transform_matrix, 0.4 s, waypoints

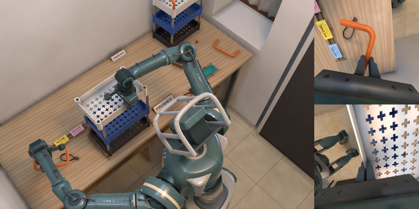R 399 -65 1059, 0 -1 -100, 97 -25 0, 3. L 591 310 852, -1 -1 -100, -73 68 0, 13. Base. Camera -142 556 2317, 29 -47 -84, -84 -54 1
right matrix: 0.253 0.968 -0.001 0.399 0.967 -0.253 -0.008 -0.065 -0.008 0.001 -1.000 1.059; gripper: 0.003
left matrix: -0.683 -0.730 -0.006 0.591 -0.730 0.683 -0.009 0.310 0.011 -0.002 -1.000 0.852; gripper: 0.013
base: 0.000 0.000 0.000

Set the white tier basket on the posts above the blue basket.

right matrix: 0.256 0.967 0.002 0.395 0.967 -0.256 -0.013 -0.081 -0.012 0.006 -1.000 1.041; gripper: 0.000
left matrix: -0.689 -0.725 0.000 0.591 -0.725 0.689 -0.002 0.310 0.001 -0.001 -1.000 0.852; gripper: 0.000
